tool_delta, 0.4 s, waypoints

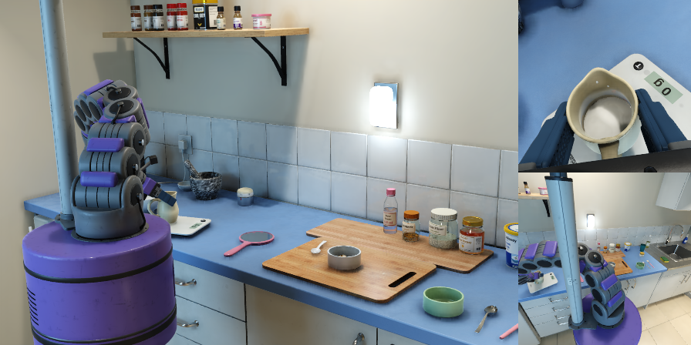R -336 598 2127, 62 64 46, 59 0 -81, 64. Base. Camera 1613, -1 24 97, 100 3 0

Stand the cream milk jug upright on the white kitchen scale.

R497500501499500501490 B500500500
